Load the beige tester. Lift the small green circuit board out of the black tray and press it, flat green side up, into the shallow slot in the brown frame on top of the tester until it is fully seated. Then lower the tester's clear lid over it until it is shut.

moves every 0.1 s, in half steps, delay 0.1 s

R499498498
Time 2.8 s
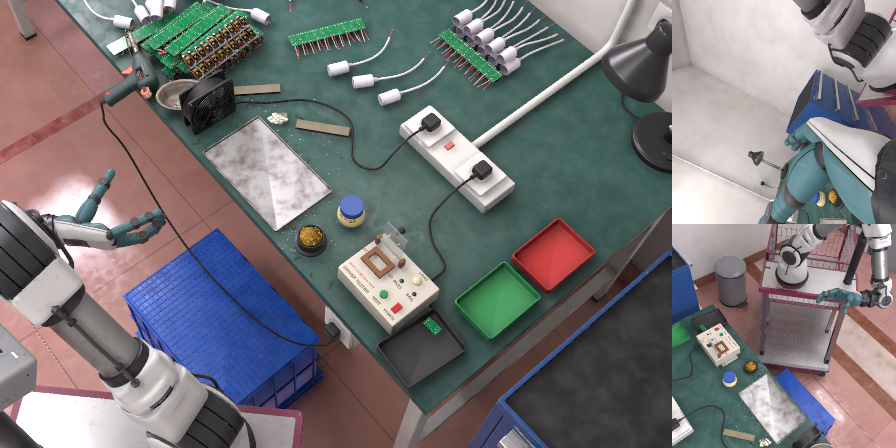C561 R428811434565489575576507436096t515488623i521606624m504606625r487607622e408741370

Rm500498500
Ri498500500m500481499r500489501
R501496497i496500500m500456485r500458494
Ri495500500m502444462r502436467
Rm502457456r503448447
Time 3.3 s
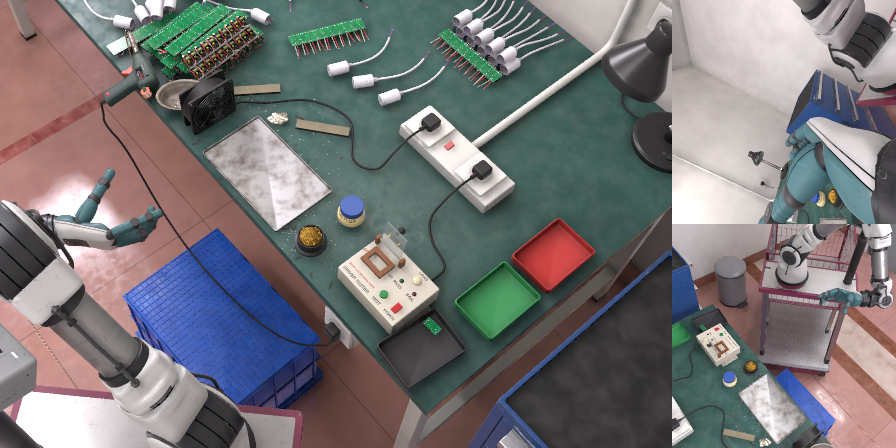C561 R428810434565489575576507436081t515488623i518606624m504563611r488565615e408741370

Ri498500500m502481468r502476456
Rr501496478
Rm500499494r500499493
Rt500501500i499499500m500500495r500500495
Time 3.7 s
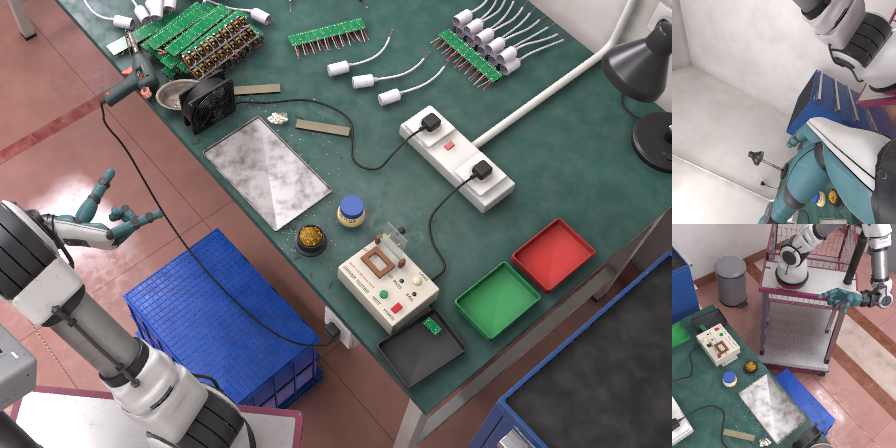C561 R428810434565489575576507436072t515488623i516605624m506544578r490540570e408741370

R513502496499500503500t500512501i499489501
R533510491495500504500t500512501
R557520488492500507500t500515501i500485501
R579528483489502510500t500513500i500487500
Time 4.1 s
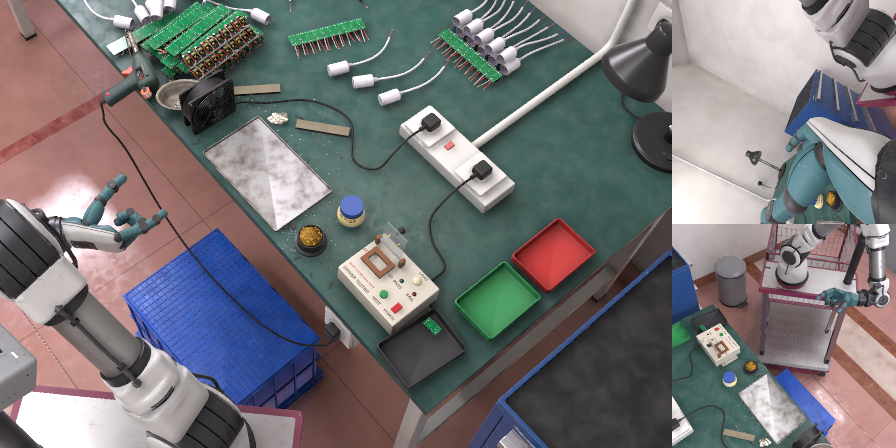C561 R434813433565493576576507435053t515500624i515593625m506544574r490540566e411740371

R591530481487502511500t500513500i500487500
R594532480485502511500t500513500i500488500
R595532482485502513500t500507500i501494500m500500499r500500499
R595534482485502513500t501519498i502483498m500500497r500500497
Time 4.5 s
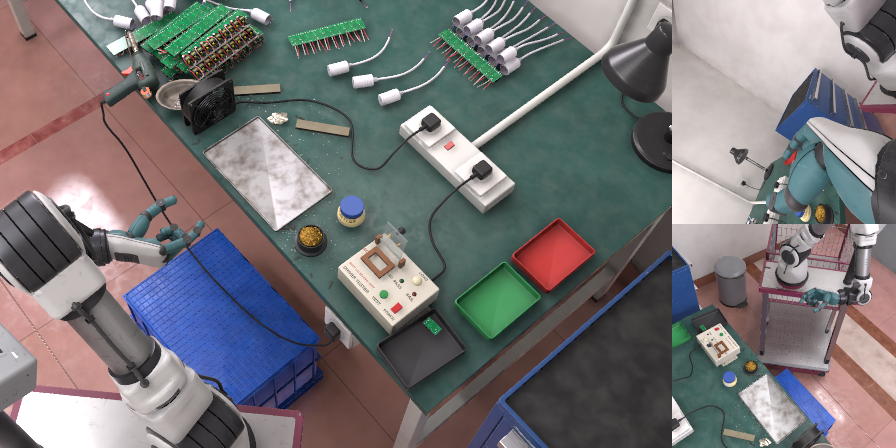C561 R454821430566506575575506434031t515515624i515578625m506544574r490540566e419735372

R595534482485502513500t500502500i500498500m501500500r501500500
R596534483485502511500t500509498i500489498m500500499r500500499e532490508
R594534497483502514500t499493501i499507501m500500502r500500502e530494515
R590536512483502514500r500500501
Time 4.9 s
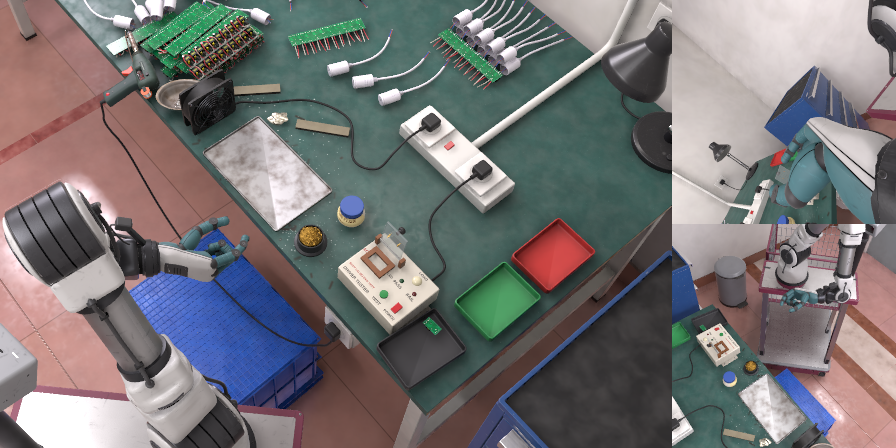C561 R477831428565522572573506432021t515521624i515572625m506544573r490540566e427733374

R592538523483502514500r500500501
R591536527483502512500
R594534524485502511500
R594530518487502513500
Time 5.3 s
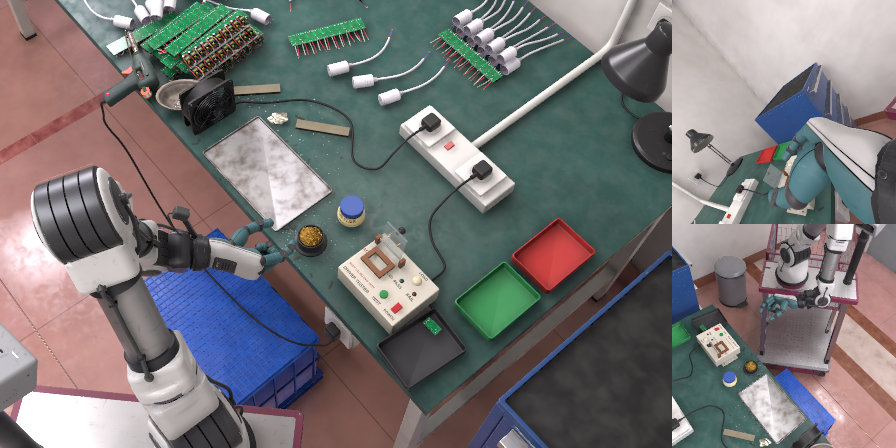C561 R495839433564534569572504431028t515517625i515576625m506544574r490540566e433735383

R595528509487500511500
R599528501487500511500
R597526494489500510500
R599528487489502510500
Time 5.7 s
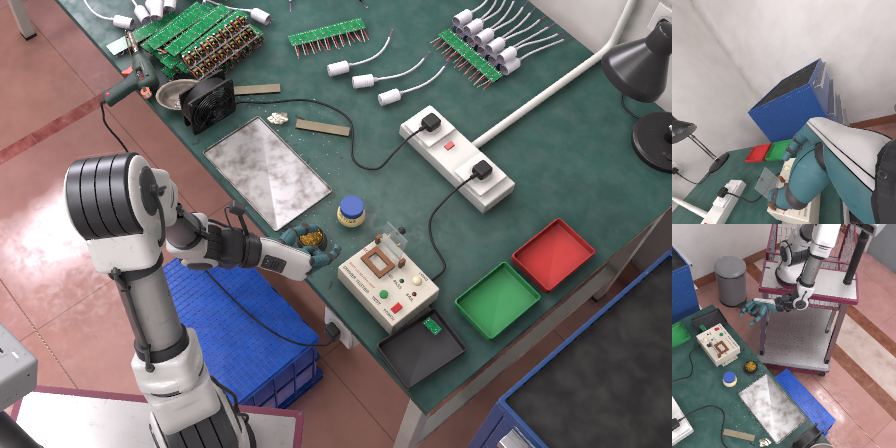C561 R516846433562545565571503430028t515517625i515577625m506544574r490540566e442736390

R596530479489502510500
R592534474489500510500e542520543
R588540467488500508500
R580548461488502508500
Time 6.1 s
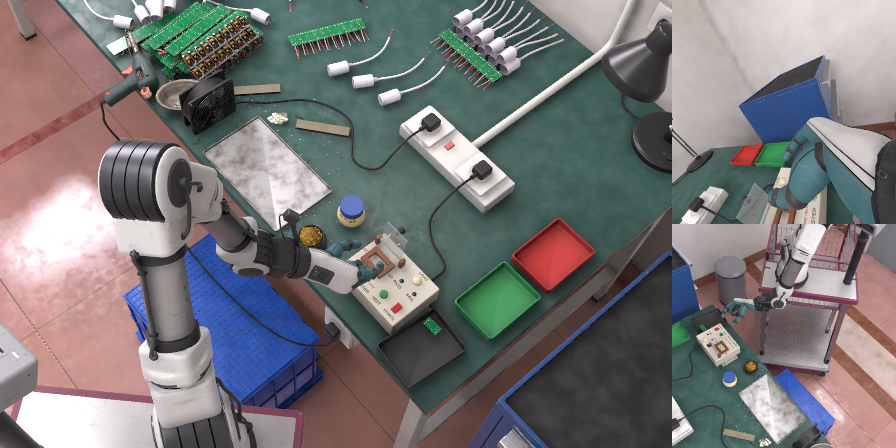C561 R535854428559555560570502429028t515517625i515577625m506544574r490540566e452741399

R572558455488502508500
R561564455489500510500
R551566452490500509500
R539564453492502507500
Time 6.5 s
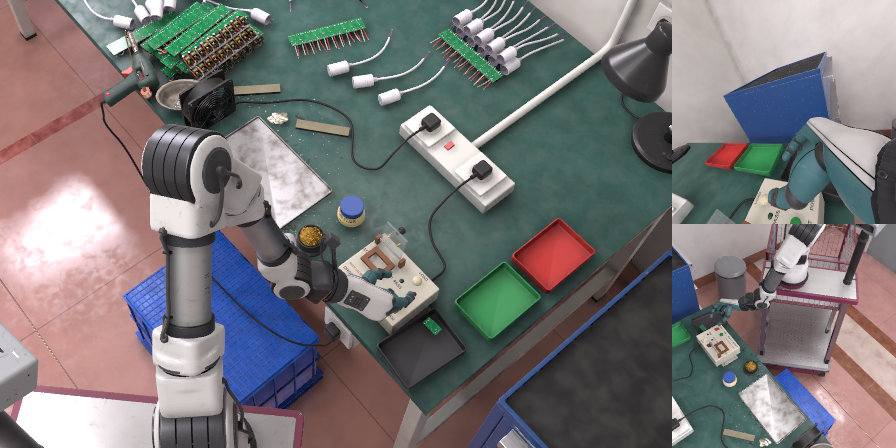C561 R549869418555563555570501428028t515517625i515577625m506544574r490540566e465750412

R525552460493502504500
R513534468495500504500
R504516480
hold
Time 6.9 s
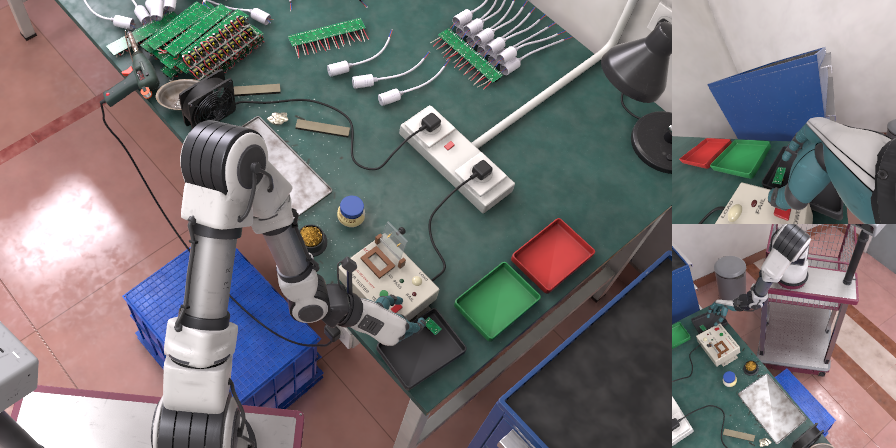C561 R553878412553567552570500428028t515517625i515577625m506544574r490540566e473757418

hold
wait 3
R497494497
hold
hold
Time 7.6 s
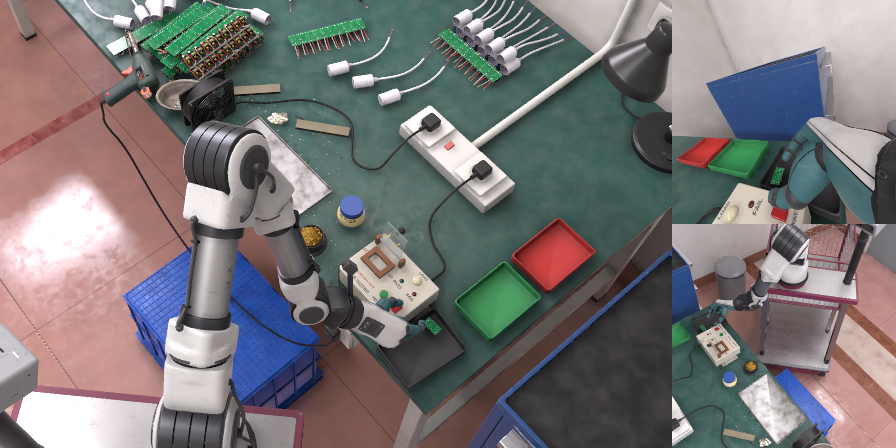C561 R553877412553567552570500428028t515517625i515577625m506544574r490540566e473757417

R497496499
hold
R501498497
R516510497501502497500
R534524493503502497500
R550536492504502494500
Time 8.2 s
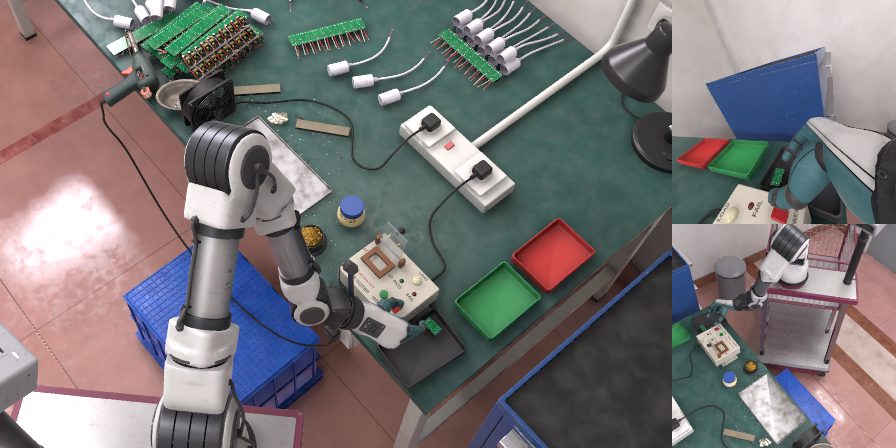C561 R555879411554566552569500428028t515517625i515577625m506544574r490540566e477760420

R554540491506502494500
R544536492
R527526493503500497500
R511518496
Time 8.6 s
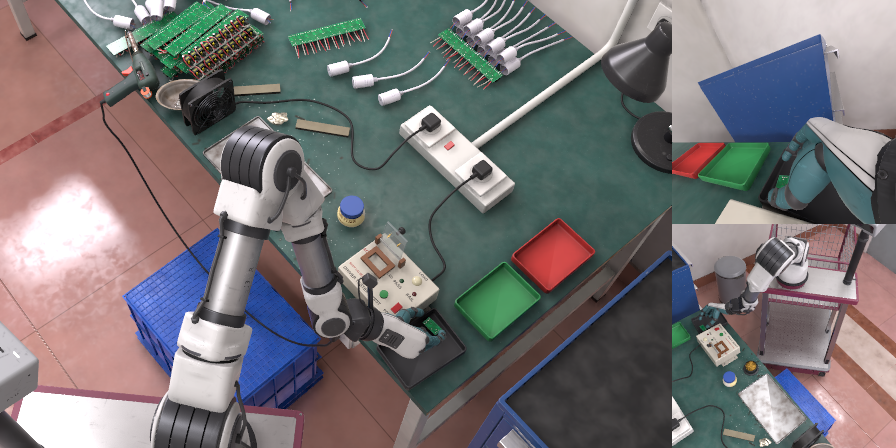C561 R566887410557563553568500427028t515517625i515577625m506544574r490540566e488771425

R504516499
R500516500
R499514498
R501508496
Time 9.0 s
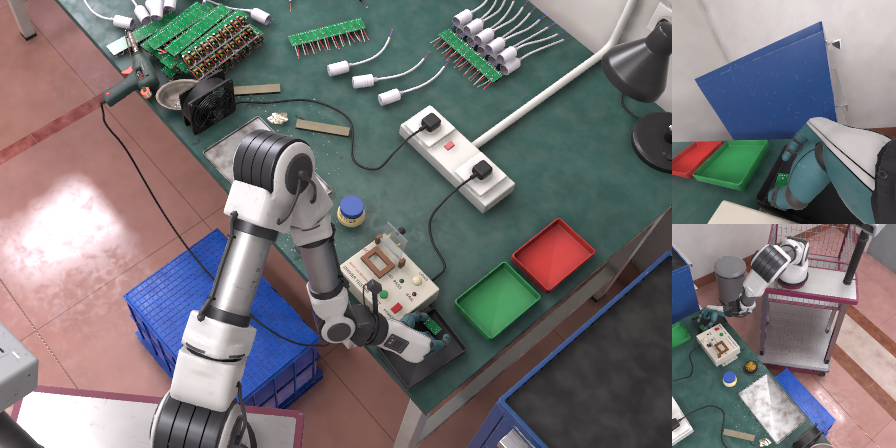C561 R567892410557562554568500427028t515517625i515577625m506544574r490540566e490775427

R502500493
R507498489
R511498484
R513496481
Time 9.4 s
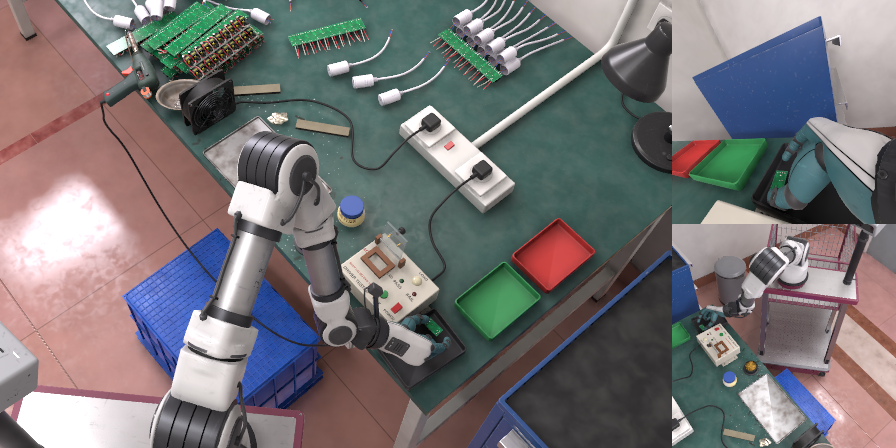C561 R568892409557562554568500427029t516517625i515577625m506544574r490540566e492776427

R511496482t499501499
R507496489
hold
hold
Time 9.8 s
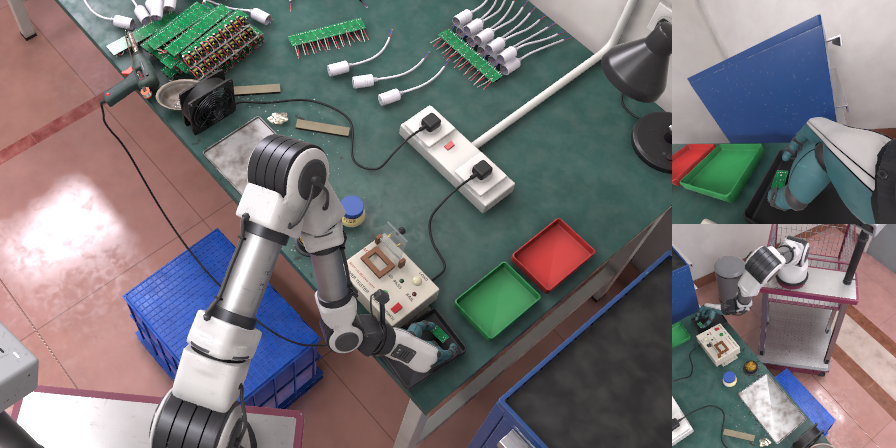C561 R571892406557562554568500427028t515518624i515577625m506544574r490540566e495776426

hold
R496496501t500500501
R493494504
R492496507
R494500506
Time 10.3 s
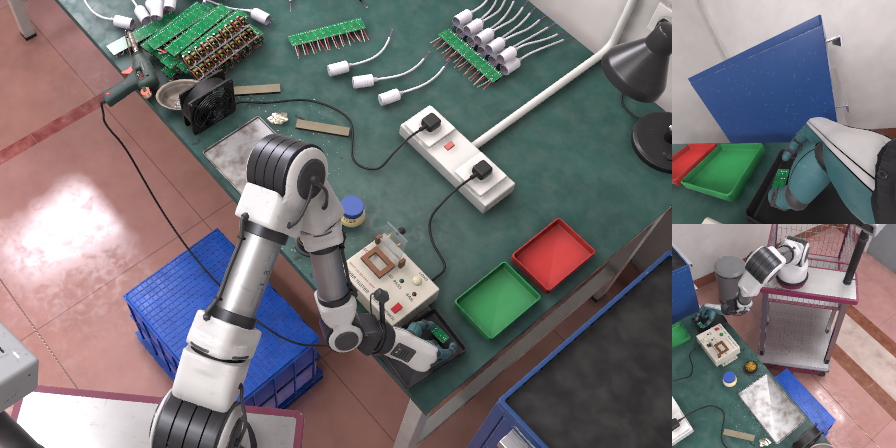C561 R570892407557562554568500427028t515518625i515577625m506544574r490540566e493776426

R497506503
R497512499
R497512499
R497506499
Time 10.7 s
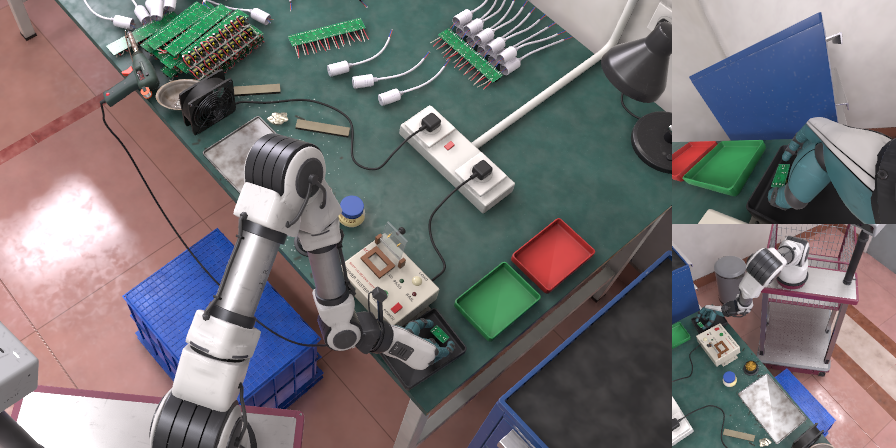C561 R569894408557562554568500427028t515518625i515577625m506544574r490540566e494779428

R499500498
R499498498
hold
hold
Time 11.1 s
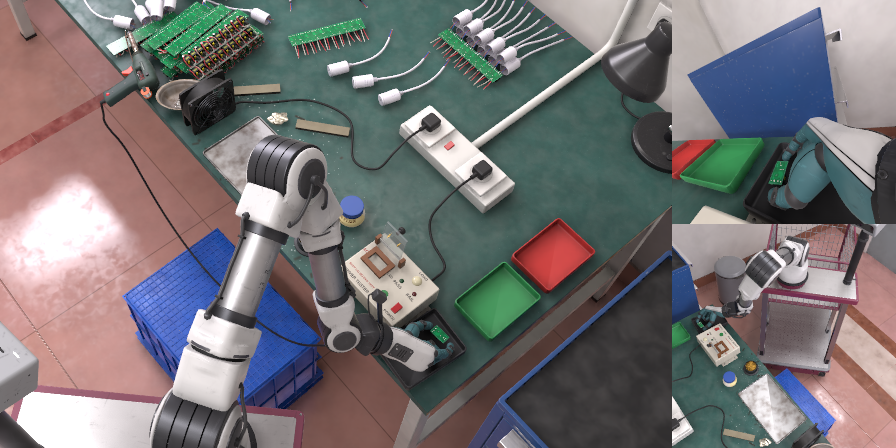C561 R569895408557562554568500427028t515518625i515577625m506544574r490540566e494779428

Rt500511500i500488500
Rt500505499i500496499m500500499
Rt501510498i501491498m500500497r500500497
Rt501510498i501491498
R498486501t500506499i500495500m500500497r500500497
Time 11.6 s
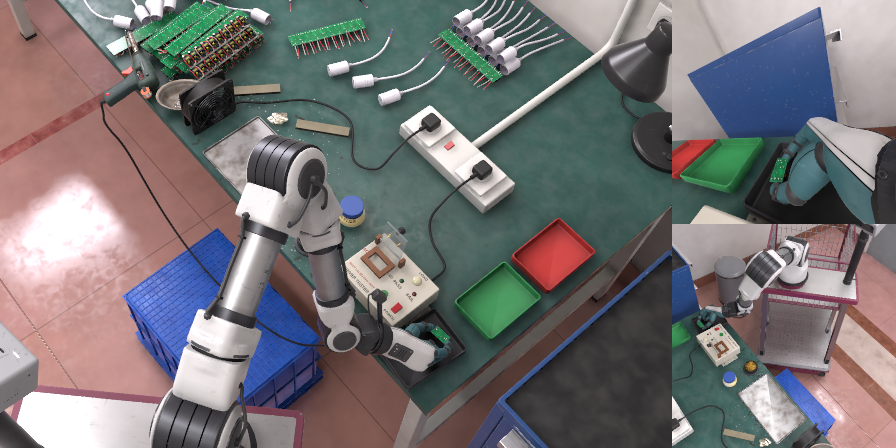C561 R569895408557562554568500427016t515525624i516569624m506544572r490540565e494779428

R496468501t500504500i500497500m500500497r500500497
R485450511i500496500m500500497
R469442527499502498500m500500497r500501498
R455438542r500501498
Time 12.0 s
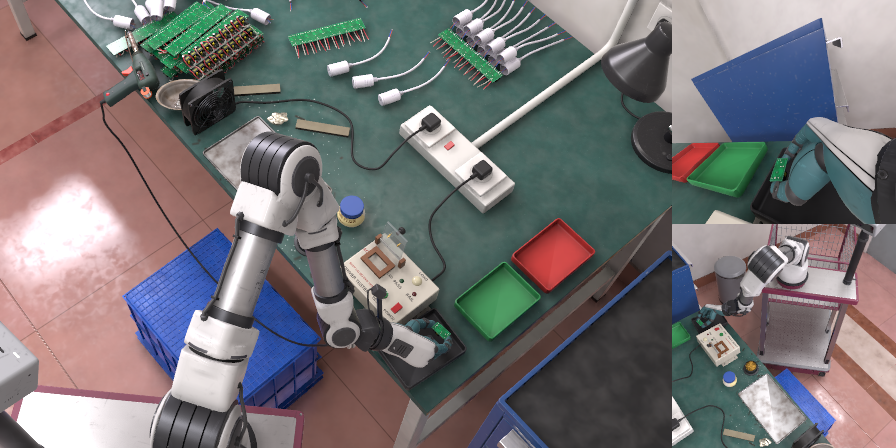C561 R568888410557562554568500427015t515526624i515569625m506544569r490540561e487770425

R448442553t500505499i501495499
R442454559500504500500m500500499
R433470566t500507499i501493499r500501499
R435486565502504499500m500500499
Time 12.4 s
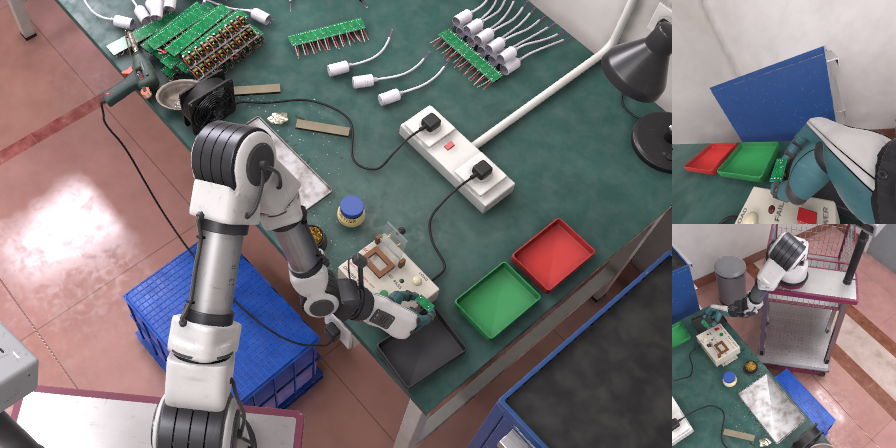C561 R556878421559562552567500426015t515526624i516568625m506544567r490541560e467761422

R437494565t500508498i500493498m500501498r500501499
R443500557500502500500t501508498r500500499
R452506547i501492498
R462508538m500500499r500500499
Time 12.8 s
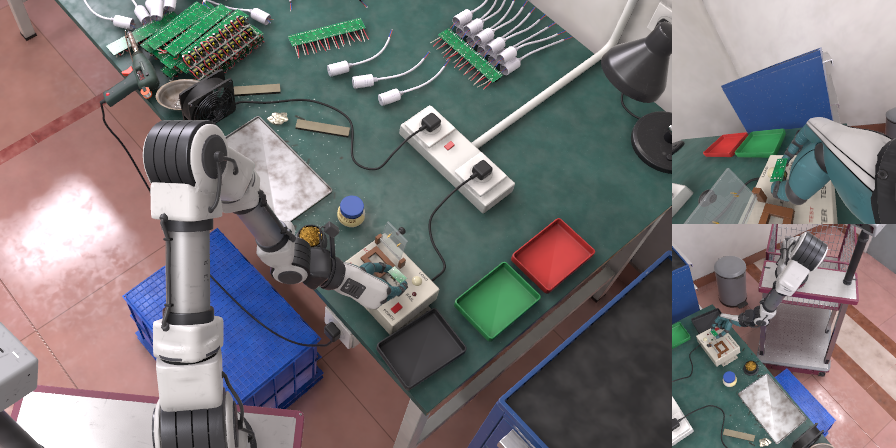C561 R544878434560561552565500424015t515527624i515568625m506545565r490542558e454762422

R471506528
R482504516m500500499r500501499
Ri501491498
Rt501508498m500500499r500500499
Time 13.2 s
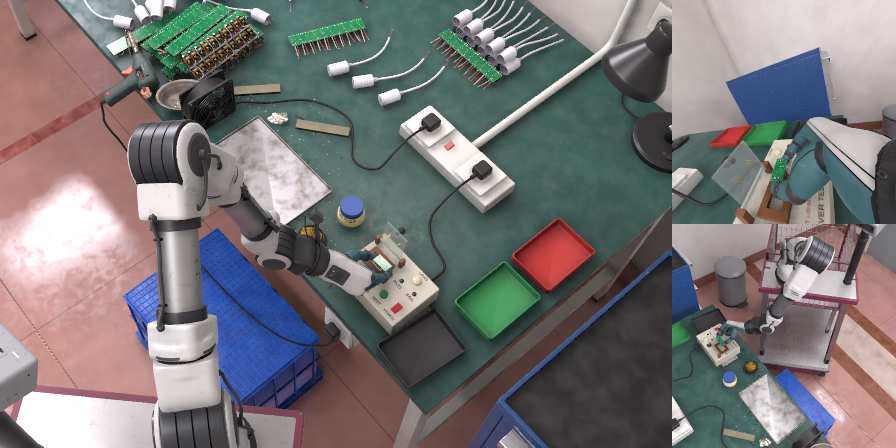C561 R539880440560561551565500424015t515527624i515568625m506545564r490543557e451764423

Rr500500499
R499496498t501509498
hold
Ri501490498
R497498503501502497500m500501499
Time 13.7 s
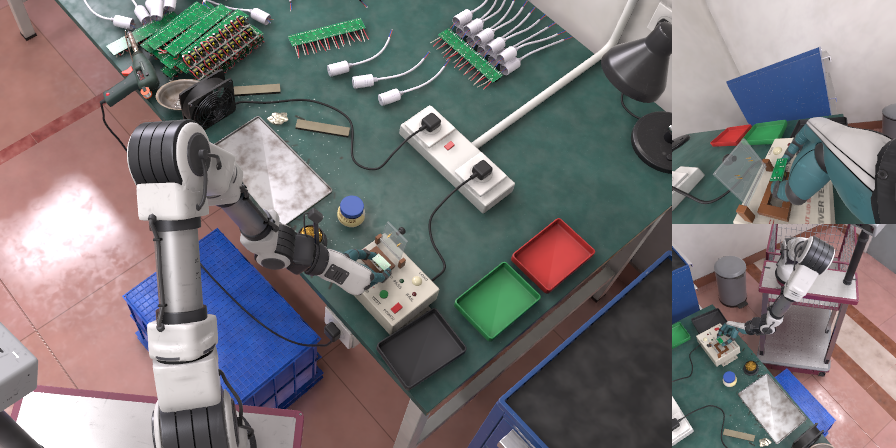C561 R539880440560561551565500424015t515527624i515568625m506545563r490543556e451764423

R496500508503502497500
R495500510504502499500t500510498r500500499
R496500508504502499500
R497500509504502499500
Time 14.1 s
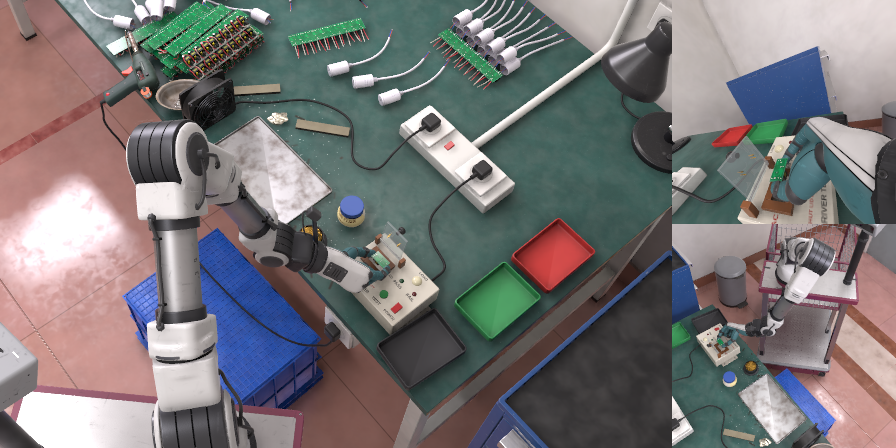C561 R538880442561559552564501423015t515527624i515568625m506546563r490543556e450765424

R497502509503502497500
R496502508503502497500
R494504506
R497504503502500499500
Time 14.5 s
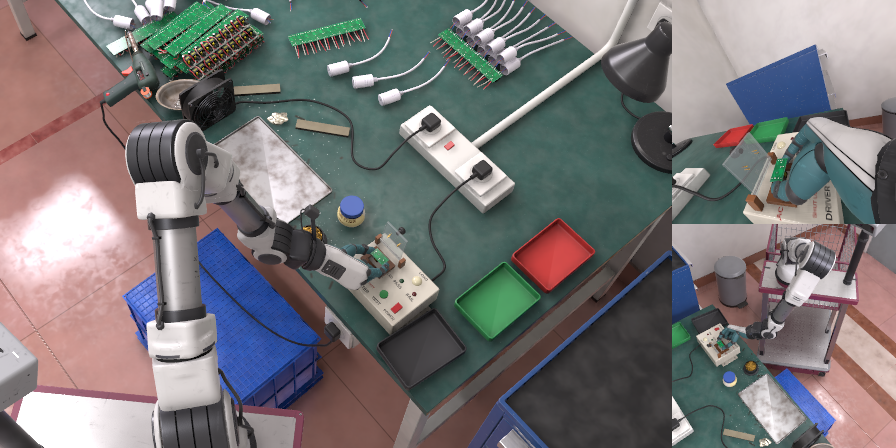C561 R538881444563557552563501422015t515527624i515568625m506546563r490543555e449767426

R498506501
R499508498
R497508499
R499496498
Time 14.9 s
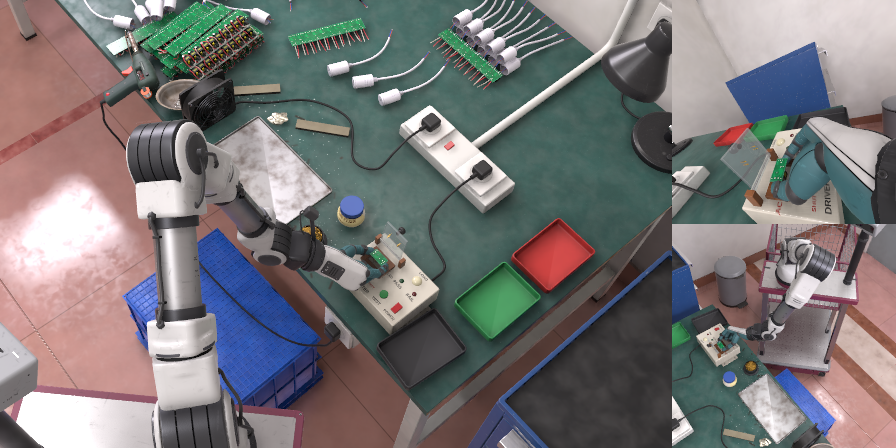C561 R538883444563557553563501422015t516527624i516568625m506546563r490543555e449769427

hold
hold
R497498499
hold
hold
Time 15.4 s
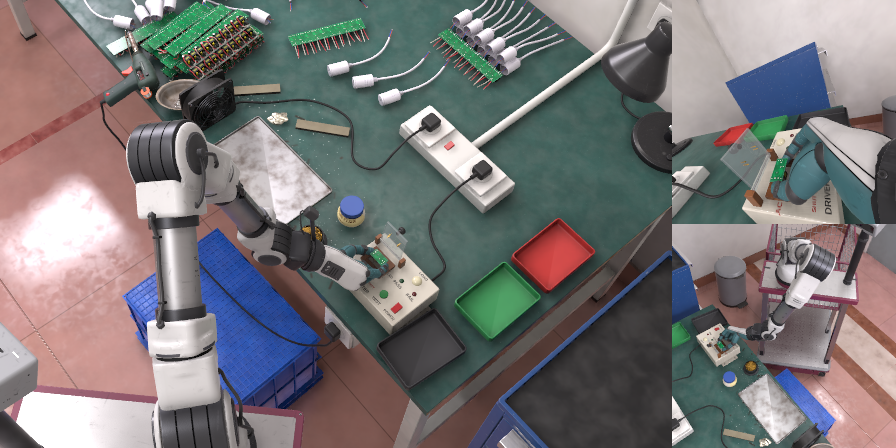C561 R538883444563557553563501423015t515527624i515568625m506546563r490543555e449769427

Rt501509498
Rt501504499i501495499
Rt500499500i500501500
Rt500498500i500503500
Rt500496500i500505500
Rt500491500i500508500m500499503r500499503
Ri500509500m500499506r500499505
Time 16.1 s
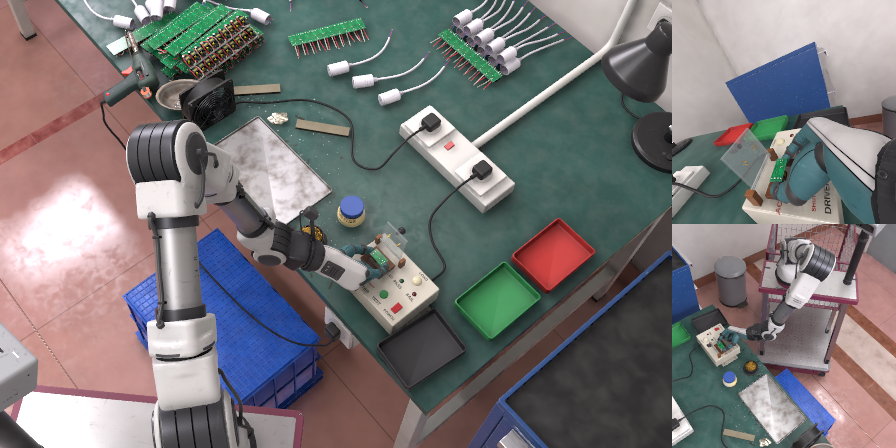C561 R538883444563557553563501423020t515523624i515572625m506546563r490543555e449769427

Rt500495500i500507500r500499505
Ri500505500m500500506r500499506
Ri499500500m500500505r500499505
Ri500497500m500499505r500499505
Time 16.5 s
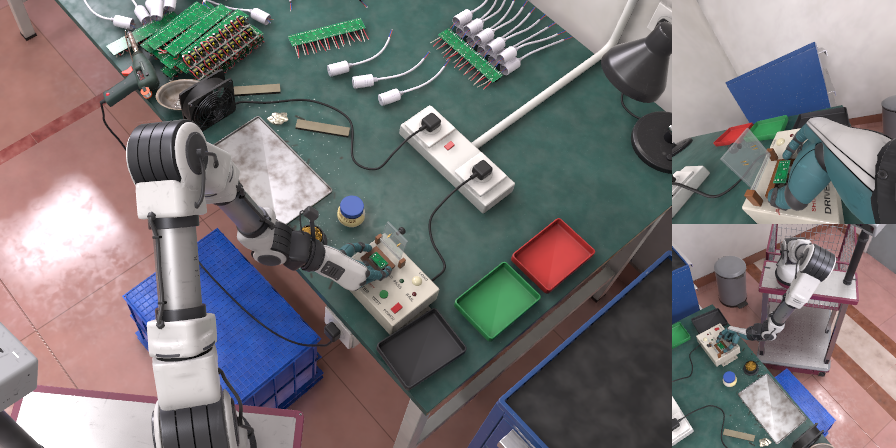C561 R538883444563557553563501423031t515517624i515580625m506544570r490541562e449769427

R497494499
hold
Rm500500501
hold
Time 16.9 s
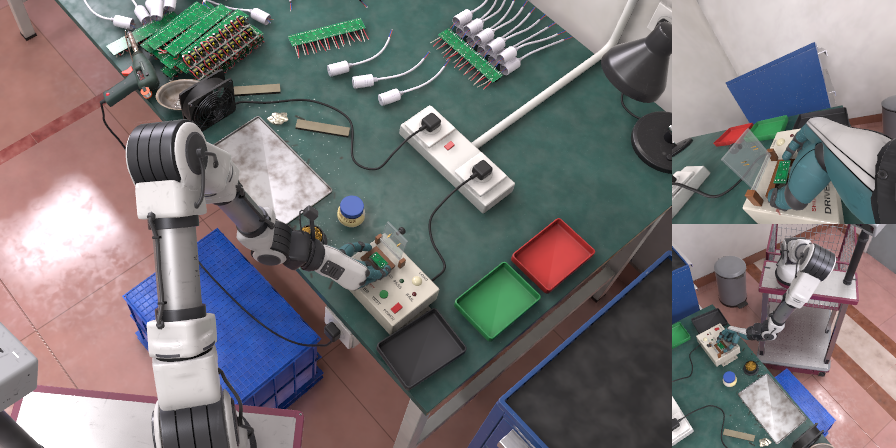C561 R538882444563557553563501423028t515517624i515577625m506544574r490540566e449768426

Rt500499500i500501500
R500492500498500501500t500496500i500503500
R500484500497498503500
R496480501495498504500
R491480505495498504500t500499500i500501500
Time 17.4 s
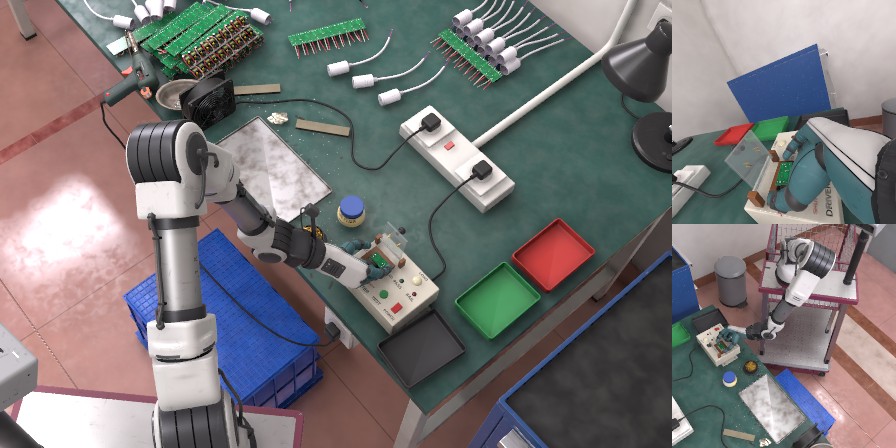C561 R537880444562559552564501423033t515514624i515580625m506544574r490540566e450765425

R483486514495498504500
R477494520
R477502520
R483508514
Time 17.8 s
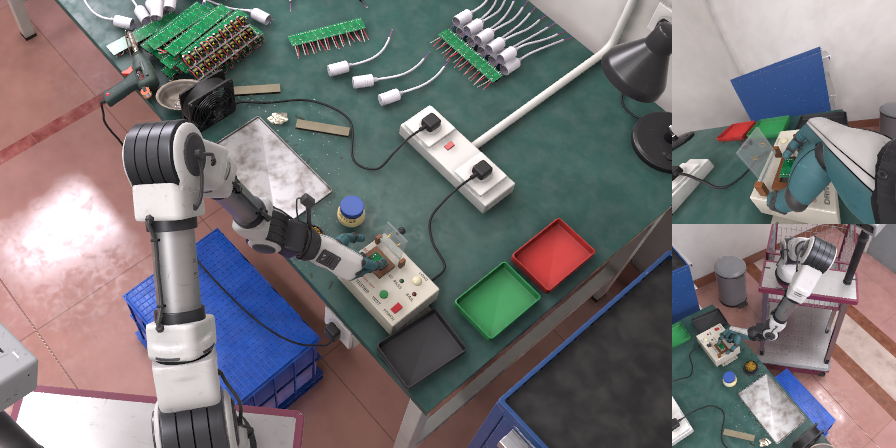C561 R534880448560562551565500424034t515513624i515580625m506544574r490540566e449764423

R492508507
R497506503
hold
Ri499500500
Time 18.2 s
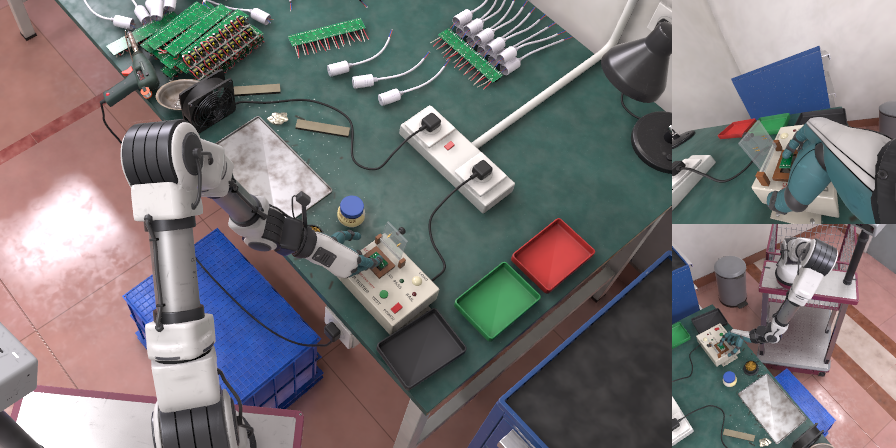C561 R533881449561561551564500423034t515513624i516581625m506544574r490540566e448765424

hold
R499502498i498499500
hold
R501488497
R504464494499500504500
R512434492496500508500
R519414494494500508500
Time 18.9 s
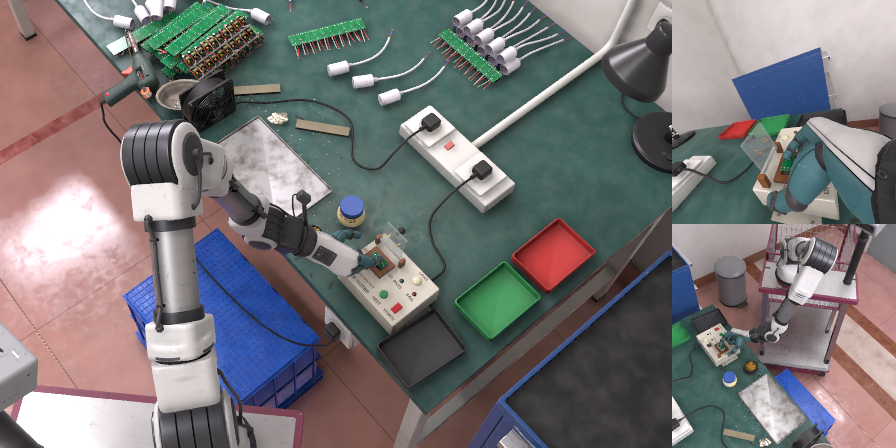C561 R533877449559563550564500423034t515513624i514580625m506544574r490540566e450758419

R531420505496500508500i501500500
R544444519497500505500
R549466528497498503500
R545486529
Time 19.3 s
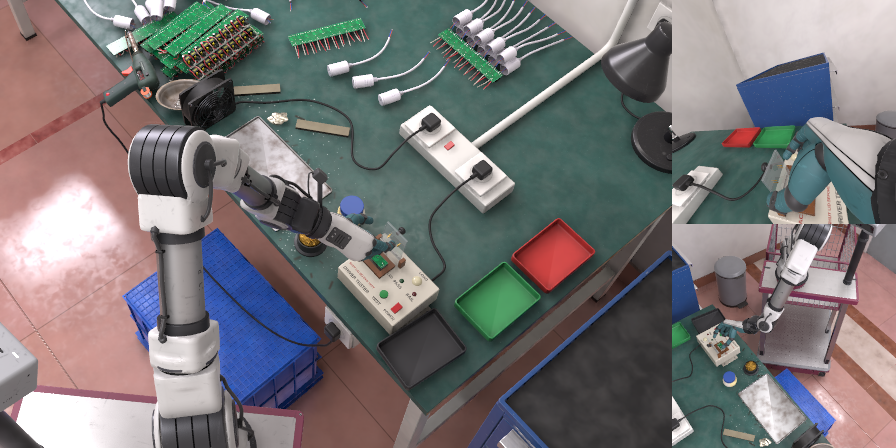C561 R541863451556568548565501424034t515513624i515580625m506544574r490540566e458749411

R535506522
R521524514500500500500
R503522503
R487510492502500499500
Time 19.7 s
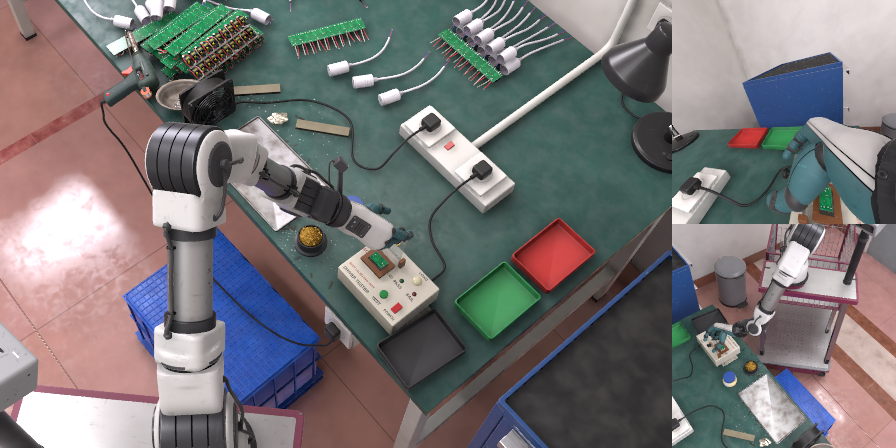C561 R547866456555568548565501424034t515513624i515580625m506544574r490540566e461753415

R474500479503500497500
R468498473503500497500
R465504469503500497500i499501500
R462512468504500494500
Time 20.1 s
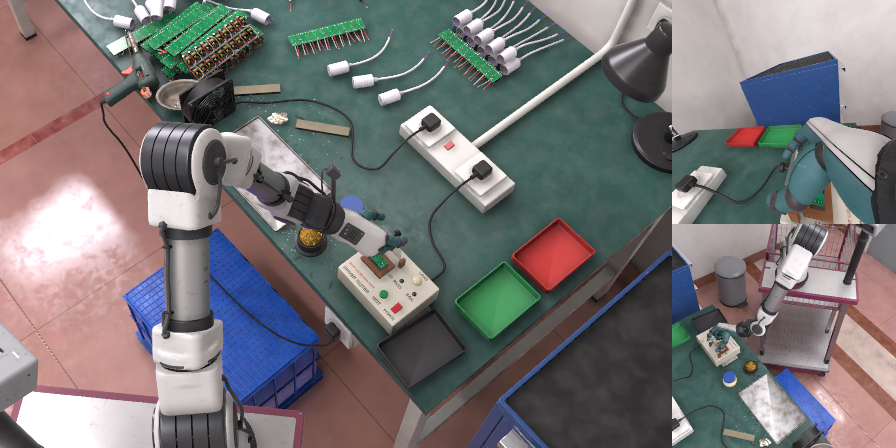C561 R542867452556567549565501424034t515513624i516580625m506544574r490540566e457752414

R462522468504500494500
R465528471504500494500
R474530477505502496500
R482528483505502496500
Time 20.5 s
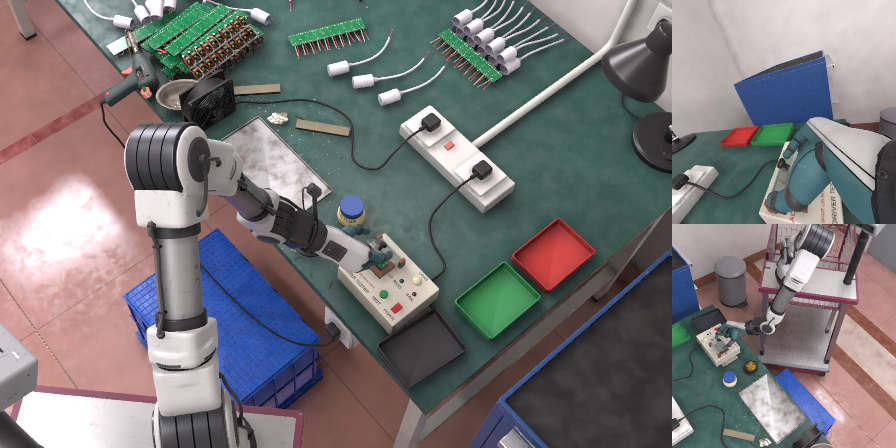C561 R535872446559563551565501424034t515513624i515581625m506544574r490540566e451757418

R488524489503500497500
R494520494503500497500
R497516499501500497500
R499510498501500497500e488522514
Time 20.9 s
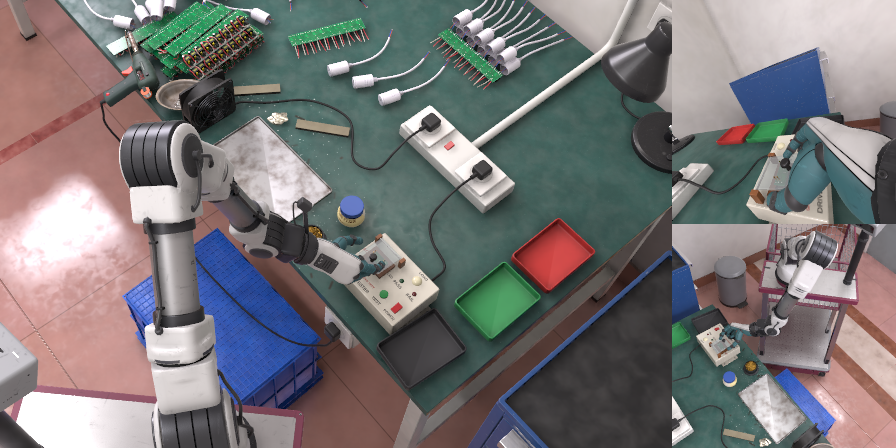C561 R534877444561560552565501424034t515513624i515581625m506544574r490540566e449762422

R500506500e489516512
R499506498e497512509
R498508501
hold
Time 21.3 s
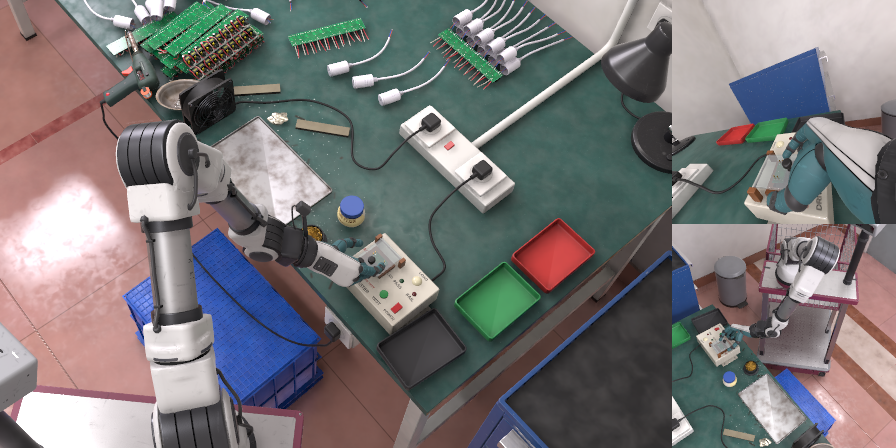C561 R534879444562559552565500424034t515513624i516579625m506544574r490540566e447764423

hold
hold
R497482499t500495500i497506500
R494458494i496508500
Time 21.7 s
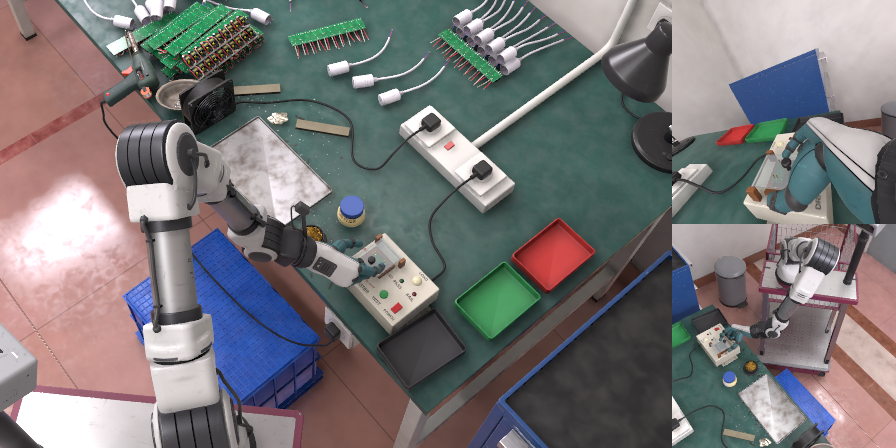C561 R533878444562559552565500424035t515513624i515581625m506544574r490540566e447763422

R490428489i498506500
R485412486i500501500
R484408484i501499500
R485416486
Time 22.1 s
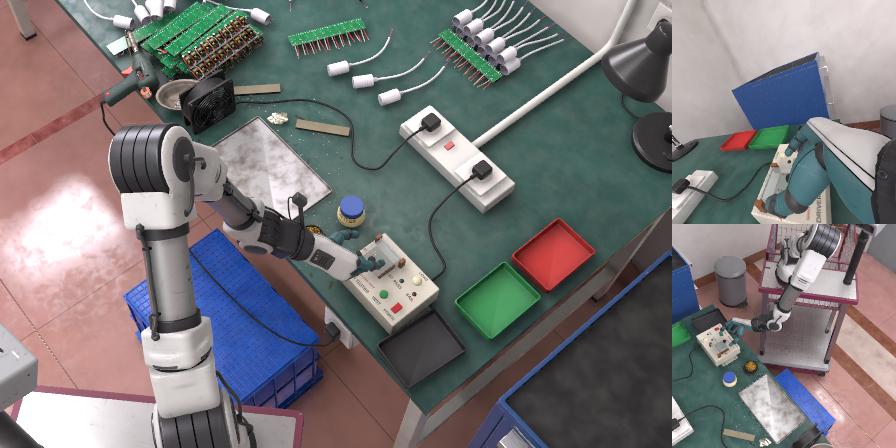C561 R531864442561559553565501424042t515508624i514587625m506544574r490540566e448748408

R488436489i501499500
R493458492
R496480495
hold
